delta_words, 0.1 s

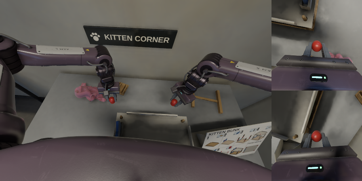R 225 578 276, -19 98 -7, -39 -1 92, 32. L -143 594 299, 1 97 -24, -100 0 -4, 32. Base. Camera 879, 0 85 52, 100 0 0

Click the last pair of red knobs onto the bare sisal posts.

R right 16 up 2 near 25 cw 7 close 31 L right 19 up 12 near 23 cw 1 close 32
